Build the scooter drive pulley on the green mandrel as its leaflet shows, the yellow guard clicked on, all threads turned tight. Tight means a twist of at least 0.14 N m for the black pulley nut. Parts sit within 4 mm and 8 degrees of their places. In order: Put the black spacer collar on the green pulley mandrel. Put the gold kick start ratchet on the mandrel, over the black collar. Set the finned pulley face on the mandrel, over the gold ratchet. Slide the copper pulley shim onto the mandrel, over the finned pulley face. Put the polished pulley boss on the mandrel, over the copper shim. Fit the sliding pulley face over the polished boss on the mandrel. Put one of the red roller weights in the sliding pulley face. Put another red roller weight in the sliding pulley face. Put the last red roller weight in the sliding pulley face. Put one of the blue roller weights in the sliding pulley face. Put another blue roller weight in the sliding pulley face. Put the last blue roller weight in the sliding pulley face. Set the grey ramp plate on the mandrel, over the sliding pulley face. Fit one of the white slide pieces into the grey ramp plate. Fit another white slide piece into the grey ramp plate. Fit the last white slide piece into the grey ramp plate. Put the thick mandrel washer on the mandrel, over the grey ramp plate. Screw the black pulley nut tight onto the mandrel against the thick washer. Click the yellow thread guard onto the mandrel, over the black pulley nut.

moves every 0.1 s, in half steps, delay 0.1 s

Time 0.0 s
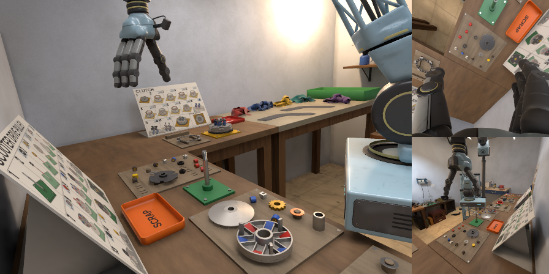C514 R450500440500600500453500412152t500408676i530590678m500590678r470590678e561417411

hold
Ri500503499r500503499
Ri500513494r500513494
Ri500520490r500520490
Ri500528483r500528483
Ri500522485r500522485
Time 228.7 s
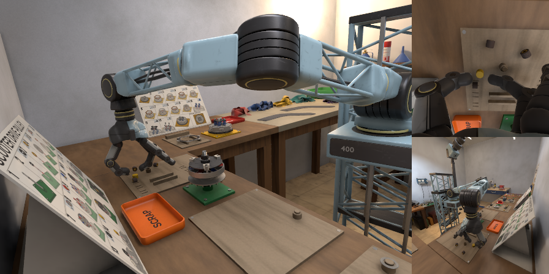C514 R429576435500600499585500553027t500474658i530625657m500524660r470622660e525497371

R500510500t500504500m500495500
R500508500t500503500m500495500
Rt500503500m500495500
Rt500503500m500495500
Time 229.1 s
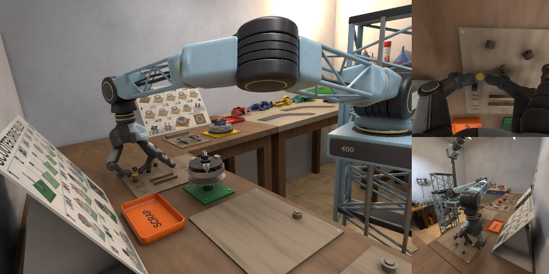C514 R429578435500600499585500553017t500478658i530625657m500518660r470621660e525497371

R500500500t500504500m500495500
Rt500504500m500495500
Rt500504500m500495500
Rt500500499m500498499
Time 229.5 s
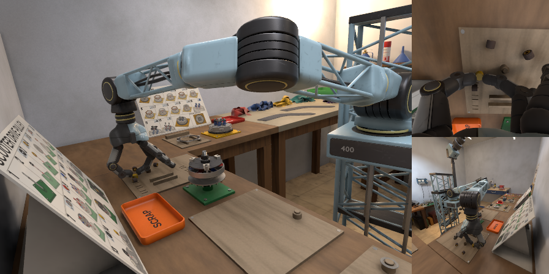C514 R429578435500600499585500553010t500481659i530625657m500514660r470621660e525497371

Rt500503497i500497503m500494496r500501499
Rt500506496i500494505m500490494r500497503
R502496500t500507496i500493506m500489494r500493506
R504478498t500508496i500492506m500488494r500492506
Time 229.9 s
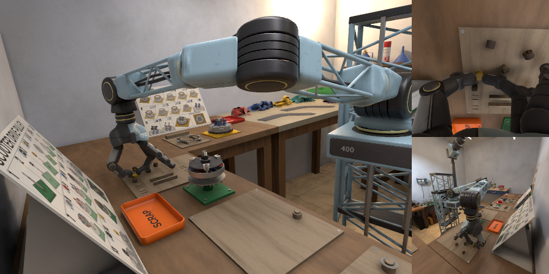C514 R430578435500600499585500553010t500480658i530620661m500513660r470618663e525497371

R511456495i500492506r500492506e511478493
R532432484i500492506r500493505e528464477
R555420472t500509495i500492505r500493504e546450461
R576414459i500492505e564440446
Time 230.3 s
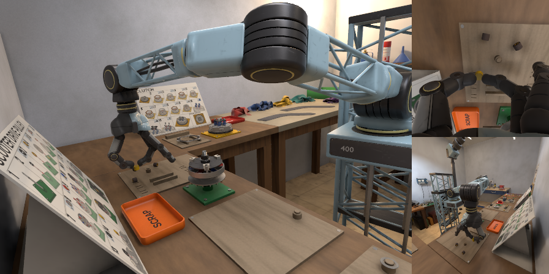C514 R436565432500600499585501553009t500480659i530610668m500513660r470609670e531490366

R588418456i500492505r500496502e574440441
R597428453i500492505r500494503e582444438
R601434448i500492504r500493504e588450440
R605442446i500492504r500493503e594454441
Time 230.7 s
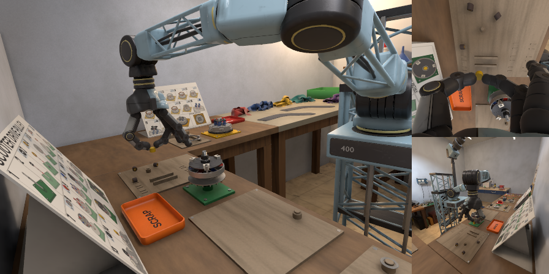C514 R455549422499600499585501553009t500480659i530601673m500513660r470602673e548477353

R607448446e598460443
R610458443i500496502r500496502e602466442
R610470443e603474446
R599496451e591488451
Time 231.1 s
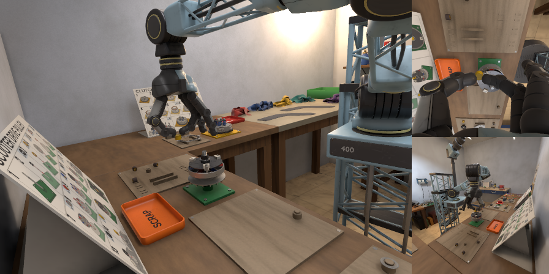C514 R478540411499600499585501553009t500480659i530595676m500513660r470596676e571470341

R582522459e567518452
R549536474e534534462
R521540488e506532479
R504526500
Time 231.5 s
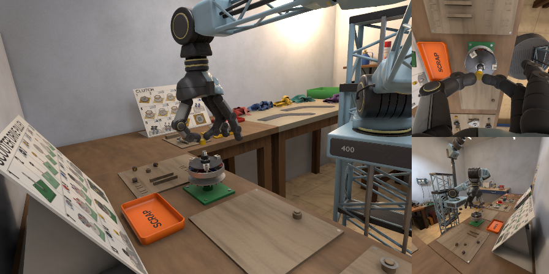C514 R490546405500600499585501553009t500480659i530595676m500513660r470596676e580474333

R500512502
hold
hold
hold
R502502502
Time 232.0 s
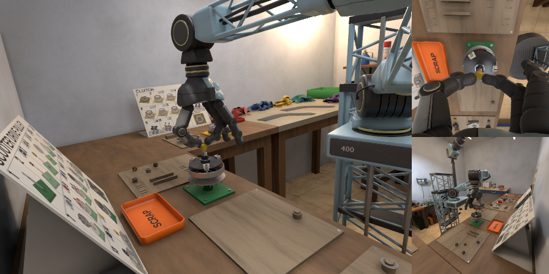C514 R490548405500600499585500553009t500480659i530595676m500513660r470595676e580475333

R502506502
R500512500
R500516500
R500516500
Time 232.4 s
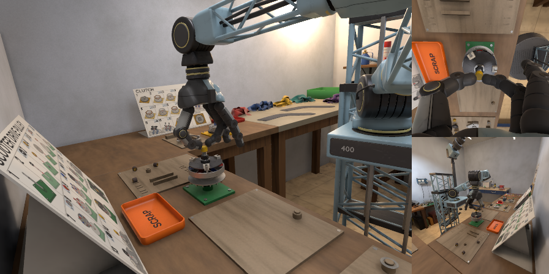C514 R490550405500600499585500553009t500480659i530595676m500513660r470595676e579476333

hold
R500502500
hold
hold
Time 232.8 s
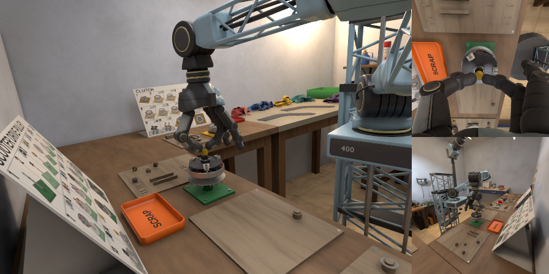C514 R490551405500600499585500553009t500480658i530595676m500513660r470595676e579476333

R500504500t500510495i500501500m500486492
R500508500t500512493m500482489
R500512500t500513492m500481488
R500518500i500499500r500499500
R500522500t500513493
R500524500
R500524500e493518495
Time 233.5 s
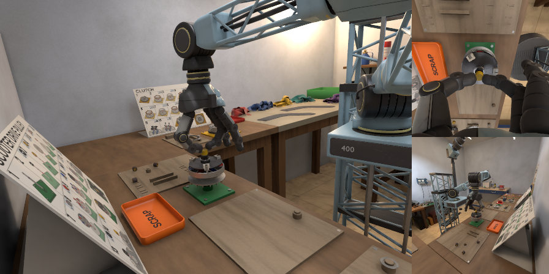C514 R490552405500600499585501553010t500480657i530594676m500514659r470594676e579476333

R500526500
R502526500
R502524500
R502518500
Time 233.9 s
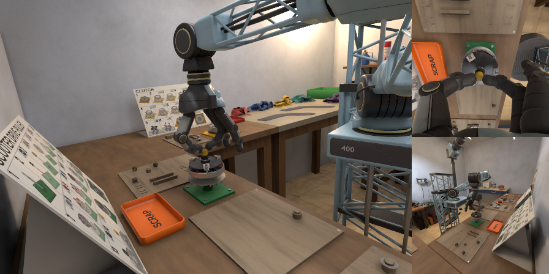C514 R490552405499600499585501553011t500480657i530594676m500514658r470594676e579477332

R502510500
R500504500
R500498500
R500498500
hold
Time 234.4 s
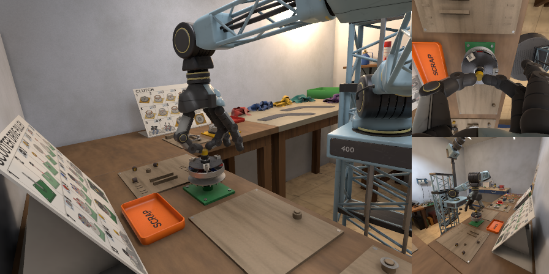C514 R490552405500600499585500553010t500481658i530594676m500513660r470594676e579476333

hold
R500500500t500510494m500484491
Rt500508495i500499500m500487493
R500498500t500507497m500490495
Rt500505497m500491496
Ri500501500m500492496
R500498500t500504497m500493496r500501500
R500496500t500504498i500503499m500494497r500503499
Ri500505498r500505498
Rt500503498i500507497m500495497r500506497
Ri500507496r500507496
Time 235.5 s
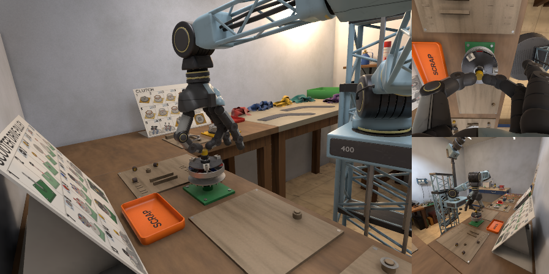C514 R490552405500600499585500553009t500481659i530599675m500513661r470599675e579476333

Ri500506496r500506496
Ri500506497r500506497
Rt500502499i500503498m500496498r500503498
Rt500501499i500499501m500499499r500499501
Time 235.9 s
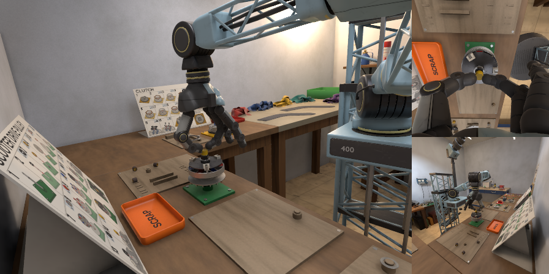C514 R490551405500600499585500553009t500480659i530606671m500513661r470606671e579476333

R500496500t500499500i500496502m500501500r500496502
hold
Rt500498500m500501500
R500498500t500497500i500507496m500505500r500508496
R502494500t500494500i500514491m500508500r500514491
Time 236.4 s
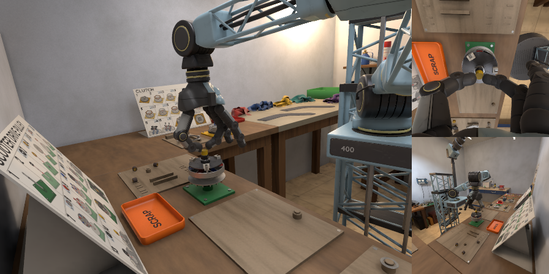C514 R490551405500600499585500553012t500479659i530603672m500514661r470603672e579476333

R502480500t500492499i500517489m500510499r500515490e500498502
R500460502t500490499i500514490m500511499r500510492e496506498
R501438510t500493500i500509493m500508500r500509493e496494504
R504422522t500497500e496472519
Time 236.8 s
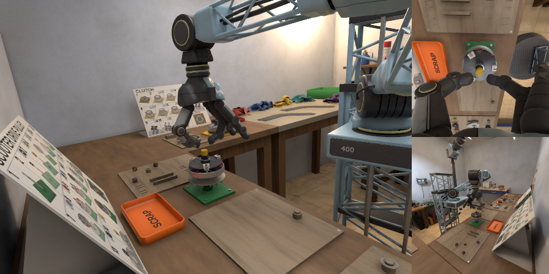C514 R490545405500600500585500553031t500471658i530621660m500526660r470619662e579475333

R510420551i500502498e489456531
R515432579r500505496e476454541
R519446600i500501499e467454548
R523456610i500503497e462456553
